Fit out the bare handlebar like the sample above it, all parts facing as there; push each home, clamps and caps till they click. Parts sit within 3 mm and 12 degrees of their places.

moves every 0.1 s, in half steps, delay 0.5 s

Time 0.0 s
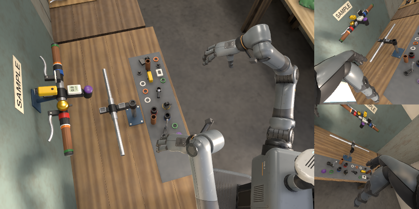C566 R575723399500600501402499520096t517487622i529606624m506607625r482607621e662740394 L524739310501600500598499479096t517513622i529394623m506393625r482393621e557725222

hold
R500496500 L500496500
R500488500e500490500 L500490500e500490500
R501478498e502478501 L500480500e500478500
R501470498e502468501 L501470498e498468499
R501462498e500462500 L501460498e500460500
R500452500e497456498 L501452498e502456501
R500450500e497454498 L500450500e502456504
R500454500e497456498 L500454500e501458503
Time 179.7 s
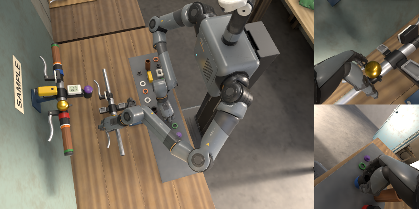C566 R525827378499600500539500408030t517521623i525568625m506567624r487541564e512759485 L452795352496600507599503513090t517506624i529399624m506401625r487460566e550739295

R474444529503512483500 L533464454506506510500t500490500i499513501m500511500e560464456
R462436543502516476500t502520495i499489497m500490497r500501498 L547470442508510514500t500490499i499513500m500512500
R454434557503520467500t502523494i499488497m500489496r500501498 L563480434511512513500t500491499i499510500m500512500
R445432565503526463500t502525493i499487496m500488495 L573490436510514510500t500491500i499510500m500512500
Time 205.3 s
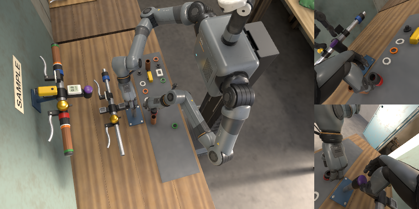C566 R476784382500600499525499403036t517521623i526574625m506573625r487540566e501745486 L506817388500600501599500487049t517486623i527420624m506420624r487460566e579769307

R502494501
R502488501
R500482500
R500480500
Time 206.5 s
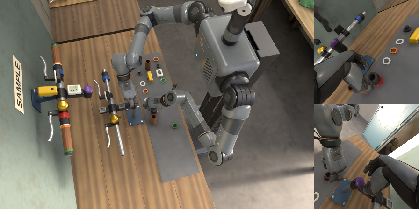C566 R476779382499600499525500403037t517520623i526573625m506573624r487540566e500744486 L506817388500600501599500487049t517486623i527420624m506420624r487460566e579769307

Rt500481502i502521502m500479480
Rt500472499i502527499m500472462
Rt500474497i502522497m500480457
Rm500492471
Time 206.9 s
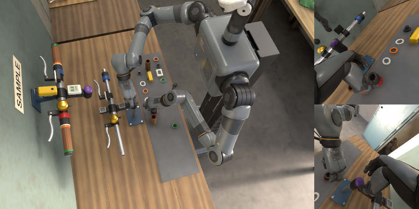C566 R476779382499600499525499403037t517520623i526573625m506573624r487540566e500743486 L506817388500600501599500487049t517486623i527420624m506420624r487460566e579769307

Rm500498489
Rm500500496
hold
hold
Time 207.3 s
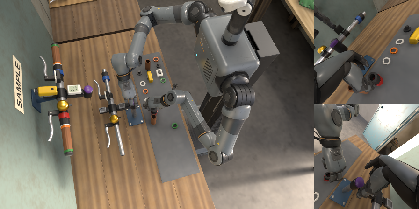C566 R476779382499600499525499403058t516498625i528597626m506547596r487540566e500744486 L506817388500600501599500487049t517486623i527420624m506420624r487460566e579769307

hold
hold
hold
hold
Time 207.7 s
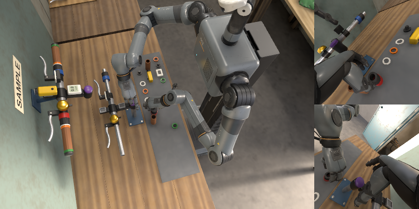C566 R476779382499600499525499403070t516487622i529605624m506544576r487540566e500744486 L506817388500600501599500487049t517486623i527420624m506420624r487460566e579769307

hold
hold
hold
hold
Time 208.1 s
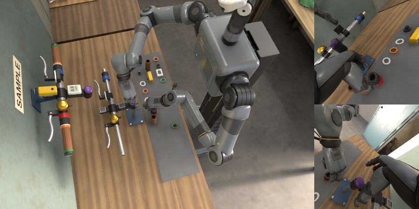C566 R476779382499600499525499403071t516487622i529605624m506544575r487540566e500744486 L506817388500600501599500487049t517486623i527420624m506420624r487460566e579769307

hold
hold
hold
hold
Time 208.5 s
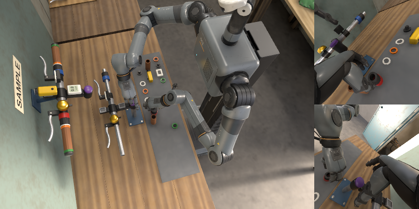C566 R476779382499600499525499403071t516487622i529605624m506544575r487540566e500744486 L506817388500600501599500487049t517486623i527420624m506420624r487460566e579769307

hold
hold
hold
hold
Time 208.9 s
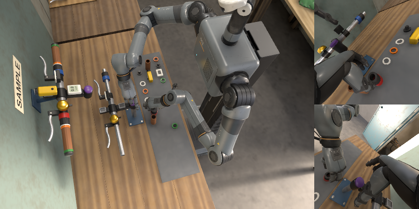C566 R476779382499600499525499403071t516487622i529605624m506544575r487540566e500744486 L506817388500600501599500487049t517486623i527420624m506420624r487460566e579769307

hold
hold
hold
hold
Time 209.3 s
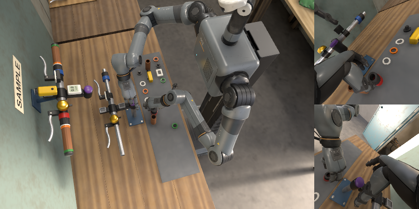C566 R476779382499600499525499403071t516487622i529605624m506544575r487540566e500744486 L506817388500600501599500487049t517486623i527420624m506420624r487460566e579769307

hold
hold
hold
hold
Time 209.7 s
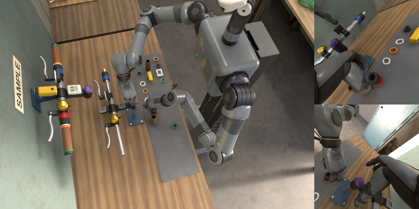C566 R476779382499600499525499403071t516487622i529605624m506544575r487540566e500744486 L506817388500600501599500487049t517486623i527420624m506420624r487460566e579769307

L500508500
L500516500
L502526501e499500502
L502532501
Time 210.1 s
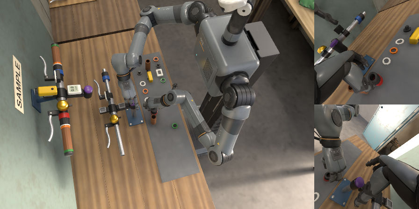C566 R476779382499600499525499403071t516487622i529605624m506544575r487540566e500744486 L506817388500600501599500487049t517486623i527420624m506420624r487460566e579769307

L500534500
L500530500
L500520500
L502510501t500496500i500503500m500503500
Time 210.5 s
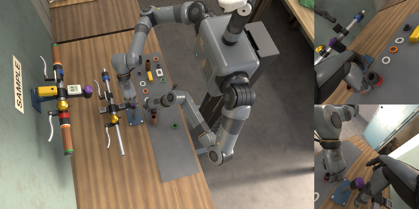C566 R476779382499600499525499403071t516487622i529605624m506544575r487540566e500744486 L506819388500600501599500487049t517486623i527420624m506420624r487460566e579769308

Lt500494500i500505500m500505500
L500500500
Lt500496500i500505500m500505500
Lt500497500i500505500m500505500
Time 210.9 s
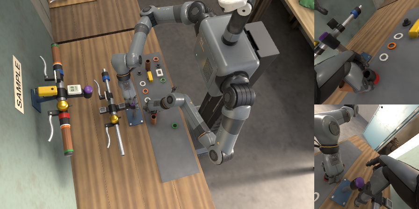C566 R476779382499600499525500403071t516487622i529605624m506544575r487540566e500743486 L506826388500600501599500487049t517486623i527420624m506420624r487460566e580769308

L500500500t500497500m500505500
Lt500497500i500505500m500505500
Lt500497500i500504500m500505500
Lt500501500i500499500m500501500
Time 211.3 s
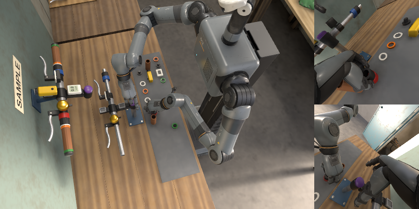C566 R476779382499600499525499403071t516487622i529605624m506544575r487540566e500743486 L506827388500600501599500487040t517481623i526425625m506425624r487460566e580770309

Lt501490498i500503499m500504498r500500499
Lt501480496i499508498m500508497r500500497
Lt502477494i499510497m500509496
Rt501509502i500498501 Lt501484496i499508498m500508497r500500497
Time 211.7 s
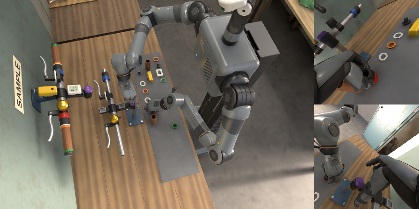C566 R476779382499600499525499403071t516487622i529605624m506544575r487540566e500743486 L506827388500600501599500487033t517479623i526430625m506430625r487460566e580770309

R501504510499496497500t500515502i499492501 L500496500t501483496i499510498m500510497r500500497
R504510521499492497500t500517498i499489501 L500490500t501482496
R508520539499488497500t500512494i499488500 L501478498499500497500r500500497
R511530554501484498500t500511488i499489494 L503462499501498494500t502481495i499510498r500500497
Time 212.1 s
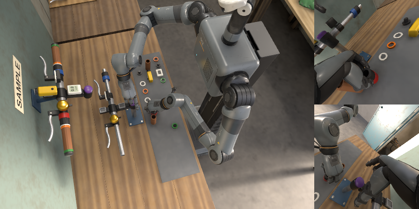C566 R476779382499600499525499403071t516487622i529605624m506544575r487540566e500743486 L506827388500600501599500487030t517477623i526430624m506431624r487460565e580770309

R512542569501482498500t500510486i499488489 L506444494501496487500t502480495m500510497
R512552576500480500500t500504493i499488485e530496549 L509432489503496479500t503477494i499511497m500511496r500499497e474484485
R515558575500478500500t500504495i500496493 L510424478504494468500t503475492i499513496m500513495
R514562572502478501500i500497494 L507422467506492462500
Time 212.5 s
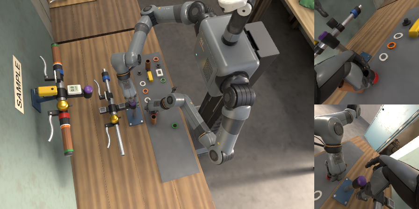C566 R477780385501600499530499404050t517503623i528595625m506544575r487540566e501744488 L506826388500600501599500487029t516477623i526431624m506431624r487460561e580770309

R513564570502480501500t501505499i500498501m500500499 L504428456506494462500r500499499
R516564569502480501500t500501499i500499497m500501500 L499434444507492460500r500498499
R517566567502480501500t501504499i500496498m500500499 L495438433508488461500
R518570565502482501500t500499499i500500498m500500501 L490444421512486463500
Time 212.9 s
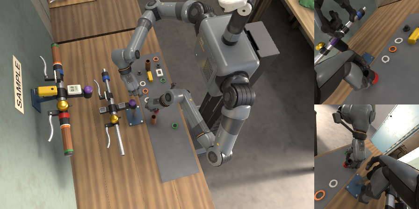C566 R479790401501600499543499410032t517513610i527579612m506544575r487540566e507744497 L508813386513599503599487490029t516477623i526431625m506431624r487459558e577767306

R518574565500486500500 L486450407515480465500
R517574563500486500500 L484454399519474467500
R513566554500488500500 L483460396524470474500
R510554543499492502500 L482468398527466481500
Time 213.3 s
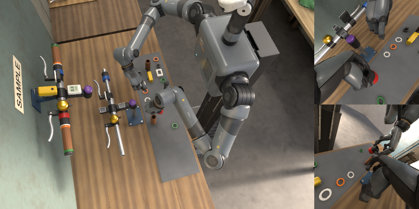C566 R482804416500600500557500418028t517517608i527577610m506544575r487540566e514744505 L510797375541591510591460494029t517476623i526431624m506431624r486457556e572763302

R507538529 L482476402528462486500
R505522516502498501500 L481482411527462492500
R502510508 L480488417528462500500
L477494423530462503500
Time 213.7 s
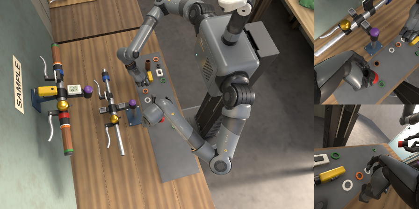C566 R486821431500600500566500425028t517516607i527577609m506544575r487540566e520745510 L508786356558576530579439501029t517476623i526431624m506431624r486457556e574757296

R500500500 L476500429530462508500
L473504434531464511500
R500500500 L469508437531464515500
L466514439530464517500
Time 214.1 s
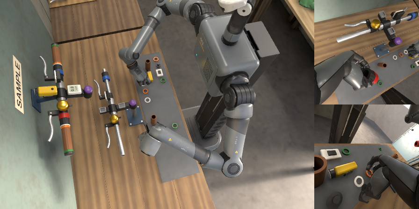C566 R487828436499600500568500427028t517516607i527577609m506544575r487540566e523747511 L503781336551561561572431508029t517476623i526431624m506431624r486457556e583755293

L461524443531466518500
L452532447532468521500
L442540449531468522500
L434546451531470522500
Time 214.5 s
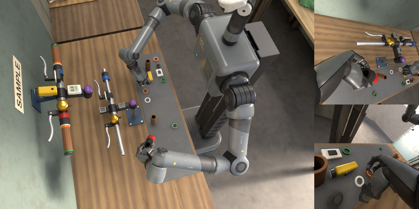C566 R487828437499600500568501427028t517516607i527577609m506544575r487540566e523747511 L497780321526546585574434513029t517476623i526431624m506431624r486457556e591758296

L434550458529474519500
L441546466523480516500
L458534481516486512500
L475520491508492507500
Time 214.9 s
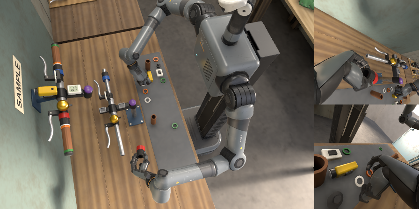C566 R487828437499600500568501427028t517516607i527577609m506544575r487540566e523747511 L486785308497525597579442517029t517476623i526431624m506431624r486457556e591765302

L489508496503496502500
hold
L500500500500498500500
hold
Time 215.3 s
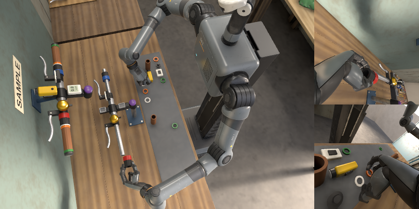C566 R487828437499600500568501427028t517516607i527577609m506544575r487540566e523747511 L472795299478503598583449520029t517476623i526431624m506431624r486457556e579769308

hold
Lt504475493
hold
hold
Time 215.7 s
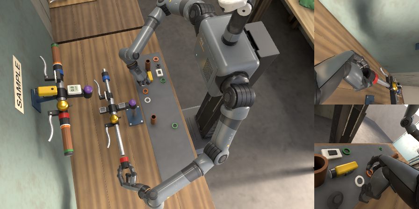C566 R487828437499600500568501427028t517516607i527577609m506544575r487540566e523747511 L469797299475499597584450521029t517476623i526431624m506431624r486457556e574769309

L501500503
L500500504
L498498508500498500500
L499498511
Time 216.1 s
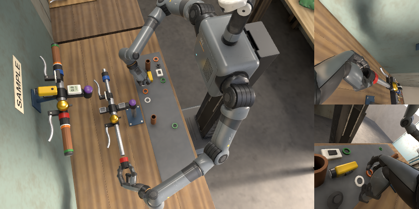C566 R487828437499600500568501427028t517516607i527577609m506544575r487540566e523747511 L469797298475499597584450522029t517476623i526431624m506431624r486457556e575769309

L499498511
L498498512500498500500
L498500512
L499500511
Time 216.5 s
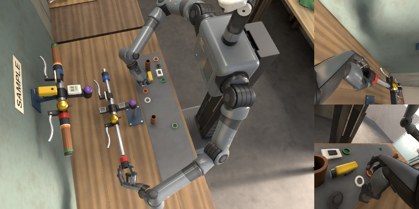C566 R487828437499600500568501427028t517516607i527577609m506544575r487540566e523747511 L469797299474499597584450522029t517477623i526431624m506431624r486457556e575769309

L497500510
L497500510
L499500511
L498500512
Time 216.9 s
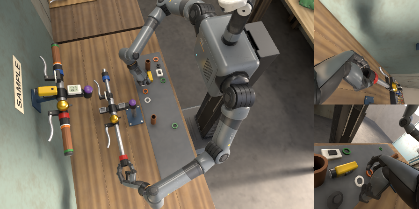C566 R487828437499600500568501427028t517516607i527577609m506544575r487540566e523747511 L469797302473500596583450523029t517477623i526431624m506431624r486457556e576771311

L499500511
L498498508
hold
hold
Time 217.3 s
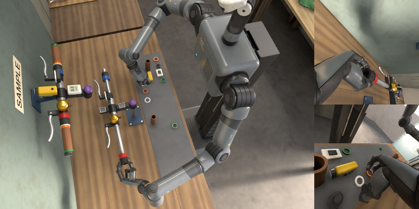C566 R487828437499600500568501427028t517516607i527577609m506544575r487540566e523747511 L468797304473500596583450523029t517477623i526431624m506431624r486457556e577771312

hold
L501500507
L497500517
L492500530
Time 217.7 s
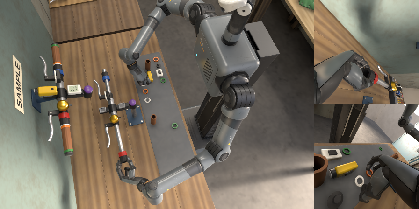C566 R487828437499600500568501427028t517516607i527577609m506544575r487540566e523747511 L468796306473500596583450523029t517477623i526431624m506431624r486457556e578772312

L490500542
L489500547
L489498544
L492500535
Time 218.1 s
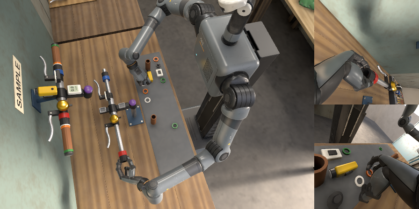C566 R487828437499600500568501427028t517516607i527577609m506544575r487540566e523747511 L467797307473500596583450523029t517477623i526431624m506431624r486457556e578772313

L497500521
L499500511
Lt502475493i499513497m500512496
hold
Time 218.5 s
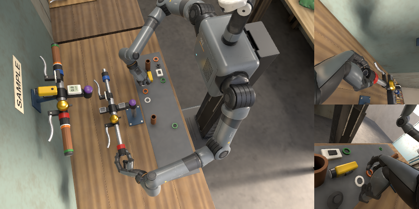C566 R487828437499600500568501427028t517516607i527577609m506544575r487540566e523747511 L465797316473500596583450523029t517476623i526431624m506431624r486457556e579774316

hold
Lt501487497i500507498m500506498
Lt501500500i500500499m500501500
Lt500501500i500499500m500499500
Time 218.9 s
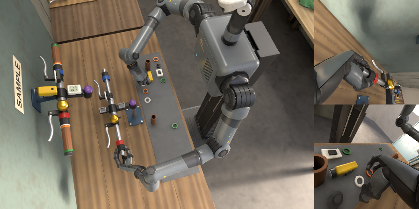C566 R487828437499600500568501427028t517516607i527577609m506544575r487540566e523747511 L464797320473499596583450523029t518476623i526431624m506431624r486457556e579775318

Lt500502500i500499500m500499500
Li500498500m500498499
Lt500502500i500498500m500498500
Lt500508500i501491500m500491500r500502504
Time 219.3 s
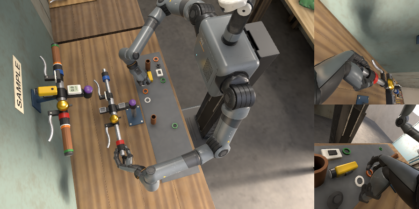C566 R487828437499600500568501427028t517516607i527577609m506544575r487540566e523747511 L464797320473499596583450523030t517477623i526431625m506431624r486457556e579775318

Lm500491500r500503506
Lt500505500i501494500m500494500r500502507
Lr500501506
Lr500500505
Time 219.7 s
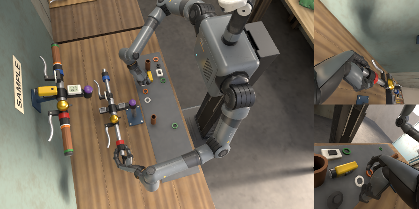C566 R487828437499600500568501427028t517516607i527577609m506544575r487540566e523747511 L464797320473499596583450523034t517479624i526428624m506429624r486457556e579775318

hold
L499498497
L498496495
L497490489
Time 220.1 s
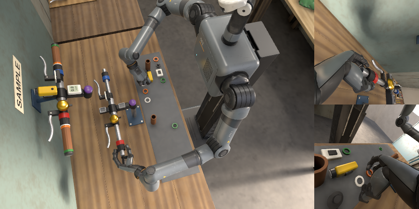C566 R487828437499600500568501427028t517516607i527577609m506544575r487540566e523747511 L464797320473500596583450523049t517486624i527420624m506420624r487459563e579775318

L496484482
L494480478
L495478476
L496478479
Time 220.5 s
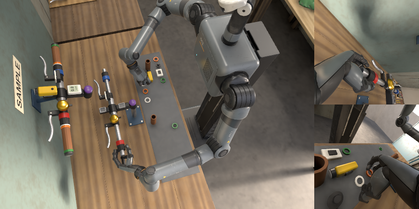C566 R487828437499600500568501427028t517516607i527577609m506544575r487540566e523747511 L464796320473500596583450523049t517486624i527420624m506420624r487460566e579775318

L495484485
L498492492
hold
hold
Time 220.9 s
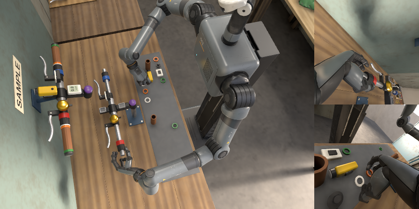C566 R487828437499600500568501427028t517516607i527577609m506544575r487540566e523747511 L463793316473499596583450523049t517486624i527420624m506421624r487459566e578774316

hold
Lt500501500i500499500
Lt500506501i501492502m500509497
Lt500516501i502483502m500528480
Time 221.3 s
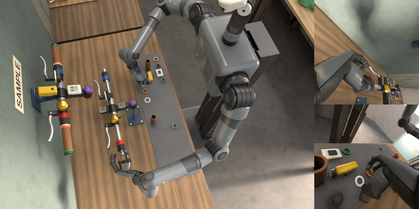C566 R487828437499600500568501427028t517516607i527577609m506544575r487540566e523747511 L462790313473499596583450523049t517486624i527420624m506421624r487459566e576773314

Lt500523499i502478499m500534461
Lt500521497i502483497m500523461
Lm500510473
Lm500502487
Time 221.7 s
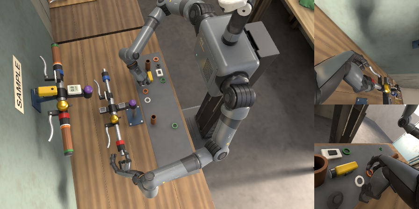C566 R487828437499600500568501427028t517516607i527577609m506544575r487540566e523747511 L462790313473500596583450523050t517486624i527420625m506421624r487459566e576773314

Lm500502494
Lm500500496
hold
hold
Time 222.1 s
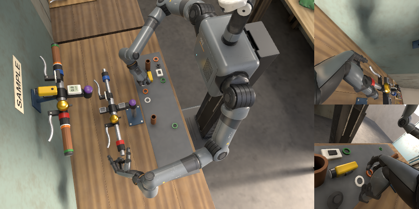C566 R487828437499600500568501427028t517516607i527577609m506544575r487540566e523747511 L462790313473500596583450523067t517510623i529398625m506455585r487459566e576773314

hold
hold
hold
hold
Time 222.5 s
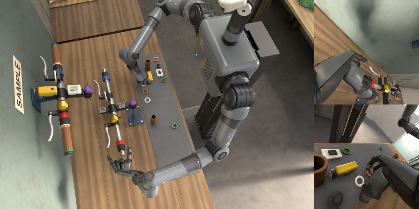C566 R487828437499600500568501427028t517516607i527577609m506544575r487540566e523747511 L462790313473500596583450523070t517513622i529396624m506456576r487459566e576773314

hold
hold
hold
hold
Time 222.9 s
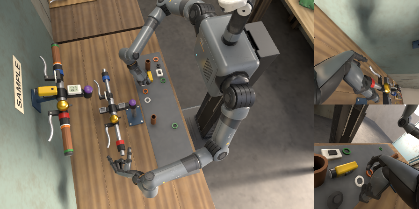C566 R487828437499600500568501427028t517516607i527577609m506544575r487540566e523747511 L462790313473499596583450523071t517513622i529396624m506456575r487459566e576773314

hold
hold
hold
hold
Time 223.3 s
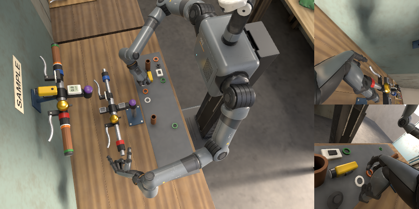C566 R487828437499600500568501427028t517516607i527577609m506544575r487540566e523747511 L462790313473499596583450523071t517513622i529396624m506456575r487459566e576773314

hold
hold
hold
hold
